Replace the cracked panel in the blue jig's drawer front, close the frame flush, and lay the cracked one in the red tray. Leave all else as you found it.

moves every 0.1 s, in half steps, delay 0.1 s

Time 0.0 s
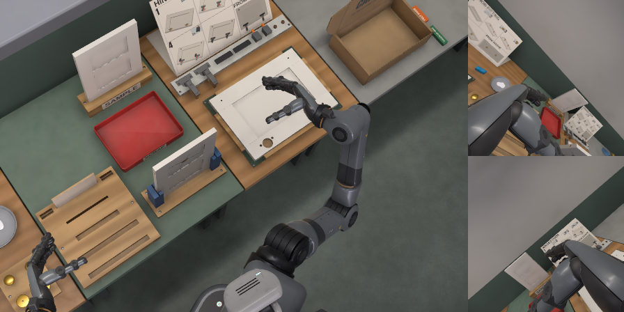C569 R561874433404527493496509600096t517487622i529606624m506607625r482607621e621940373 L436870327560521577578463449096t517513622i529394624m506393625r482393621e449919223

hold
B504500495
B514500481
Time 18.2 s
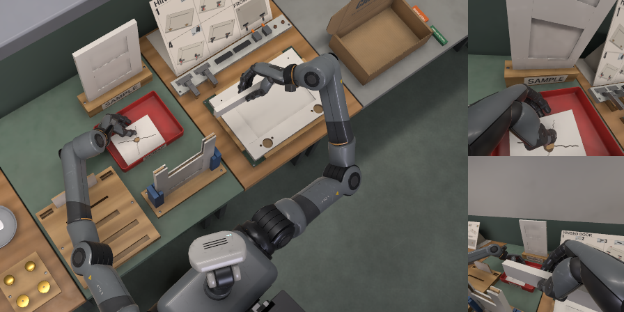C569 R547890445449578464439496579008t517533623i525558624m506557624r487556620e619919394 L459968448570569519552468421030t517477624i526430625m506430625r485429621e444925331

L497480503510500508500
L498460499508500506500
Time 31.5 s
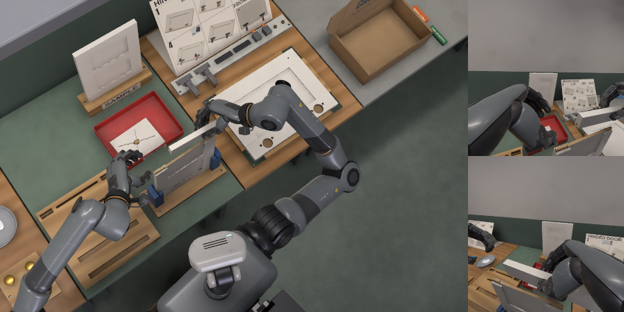C569 R513891413448579466438493578009t517532624i524558624m506556623r487556620e618916396 L473888385553570549556514419035t517479623i526428625m506427624r485428620e410901282

R449520450m500487493r500498500 L438492463
R473524472 L455494474498500500500
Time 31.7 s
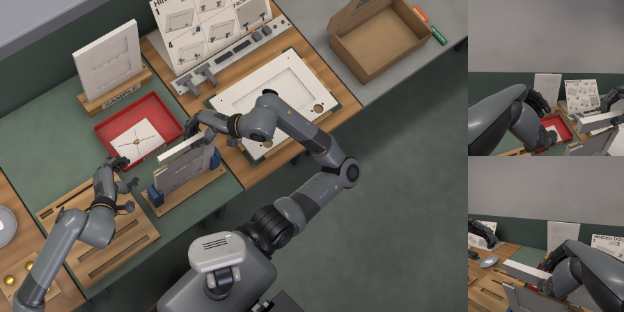C569 R507893407448579467438492578009t517532624i524558624m506556623r487556620e617914398 L466887381553570549556514419035t517479623i526428625m506427624r485428620e410902273

R491526490500500502500 L472496484
R500516500 L488498493
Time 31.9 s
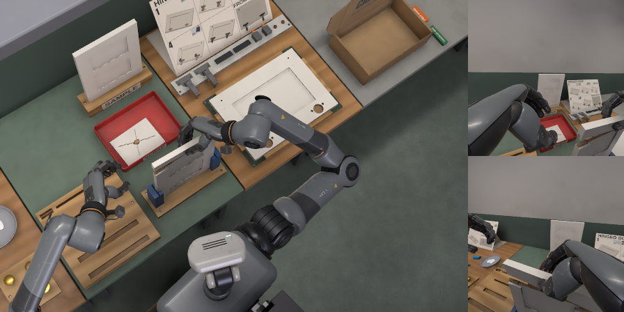C569 R505896405448579467438491578009t517532624i524558624m506557623r487556621e617915397 L463887379553570548556514418035t517479623i526428625m506427624r485428620e410903270

R500506502
hold
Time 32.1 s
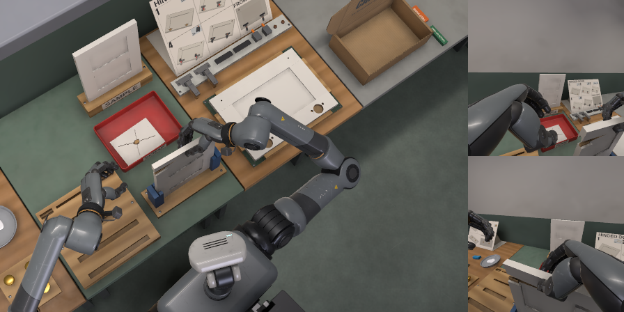C569 R506897406447578467438491578009t517532624i524558624m506557623r487556621e618916397 L463887378552570548556514418035t517479623i526428625m506427624r485428620e410903269

Rt505535484r500497499
R500498500498498500500
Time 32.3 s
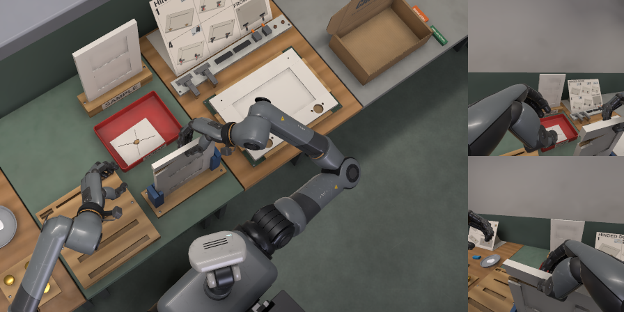C569 R505897406447578467438491578009t517532624i524558624m506556623r487556621e618916397 L462887378553570548556514418035t517479623i526428625m506427624r485428620e410903269

R501502504493496497500
R499508506490492494500
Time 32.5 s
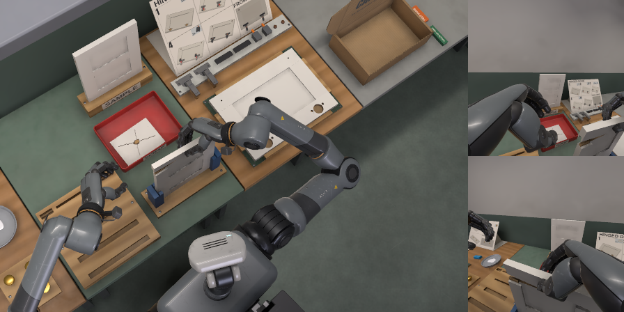C569 R506897406448578464437493577009t517532624i524558624m506556623r487556621e617915397 L463887378552570548556514418035t517479623i526428625m506427624r485428620e410903270

R497510507488490493500
R497510505493492496500
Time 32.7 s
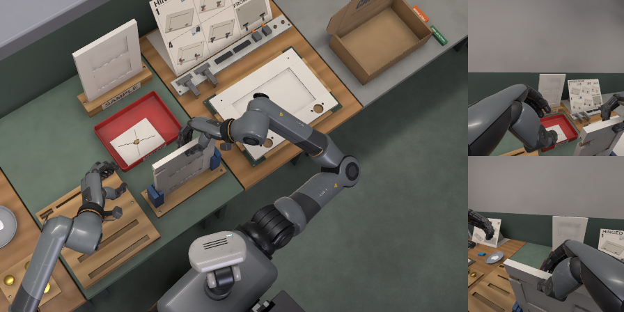C569 R505898406452578459434499575009t517532624i524558624m506556623r487556621e617914398 L463887378552570548556514418035t517479623i526428625m506427624r485428620e410903270

R499510502498498499500
R500510500
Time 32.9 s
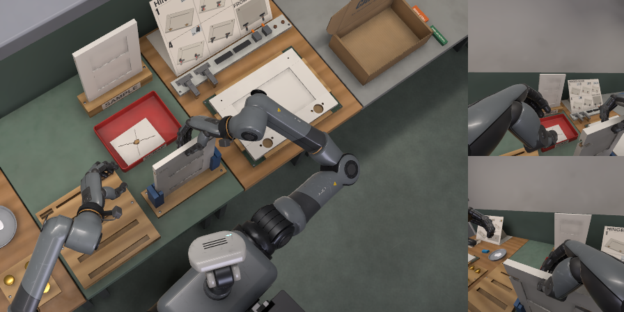C569 R505900407453577457433500574009t517532624i524558624m506556623r487556621e617914398 L462887378552570548556514418035t517479623i526428625m506427624r485428620e410903270

R502510500500500500500
R502510500
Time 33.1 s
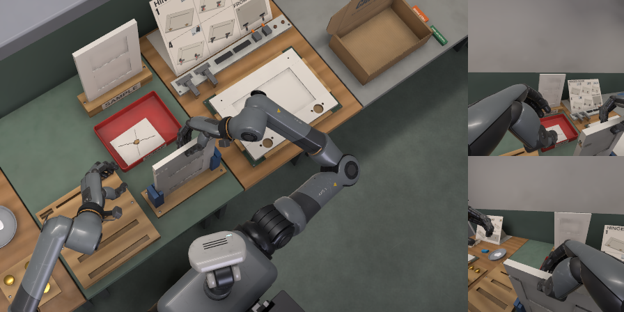C569 R505901407453577457433500574009t517532624i524558624m506556623r487556621e617915397 L463887378552570548556514418035t517479623i526428625m506427624r485428620e410903270

R500510500
R500508498
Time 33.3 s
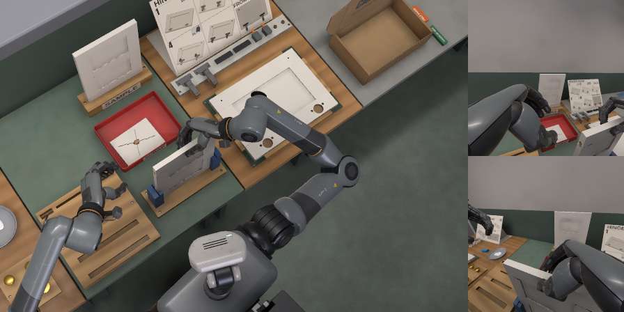C569 R505902407453577457433500574009t517532624i524558624m506556623r487556621e617916397 L462887378552570548556514418035t517479623i526428625m506427624r485428620e410903270

R500506498
R500504500
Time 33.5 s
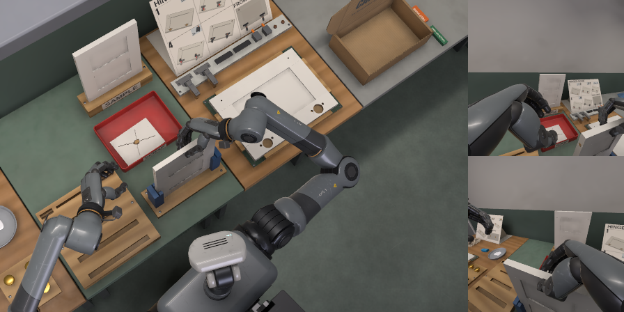C569 R505902407453577458433500574009t517532624i524558624m506556623r487556621e617916397 L463887378552570548556514418035t517479623i526428625m506427624r485428620e410903270

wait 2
Rt502522492i499489495m500492496r500498499
R500502500t500504499i500498499m500498499r500499500
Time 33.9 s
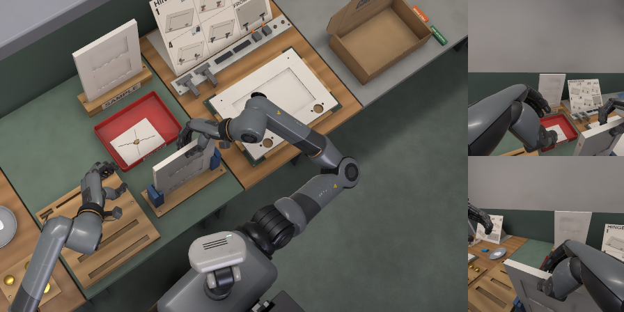C569 R505903407453577458433500574009t517532624i524558624m506556623r487556621e617916397 L463887378552570548556514418035t517479623i526428625m506427624r485428620e410903270

Rt500499500i500501500m500501500r500501500
Rt500499500i500501500m500501500r500502500
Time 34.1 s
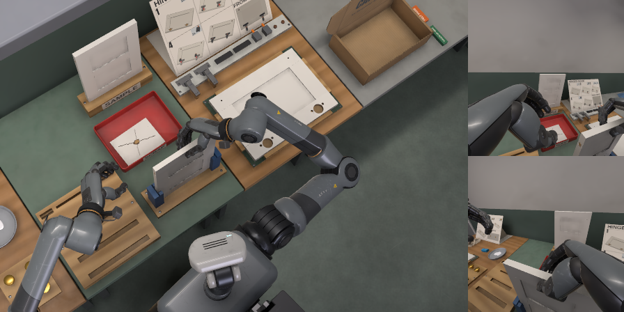C569 R505903407453577458433500574011t517530624i525559624m506557623r487556621e617916397 L463887378552570548556514418035t517479623i526428625m506427624r485428620e410903269

Rt500499500i500502500m500502500r500503500
R500498500t500498500i500503500m500503500r500503500
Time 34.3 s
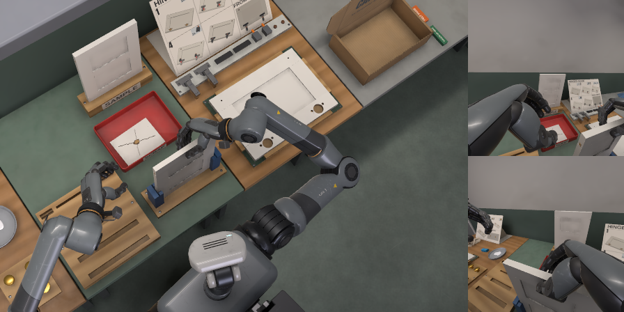C569 R505903407453578457433500574014t517529624i525560624m506559624r486558621e617916397 L462887378552570548556514418035t517479623i526428625m506427624r485428620e410903270

R502484501t500494499i501508500m500509500r499510500e499486504
R507466504t500489500i501513501m500514501r499513500e498478509
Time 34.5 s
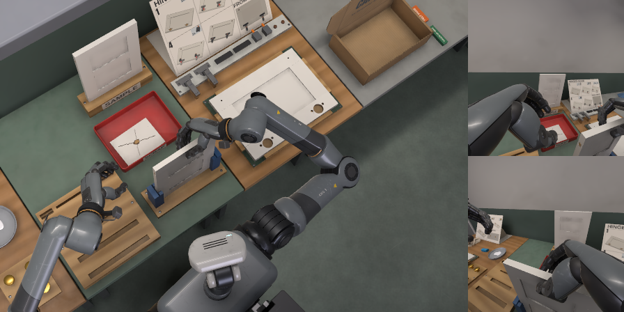C569 R505901407453577457433500574018t517527624i525563624m506561623r486560621e617915397 L462887378552570548556514418035t517479623i526428625m506427624r485428620e410903270

R512446509t500488500i501515501m500516501r499516500e493474516
R520432514r499512500e490470519
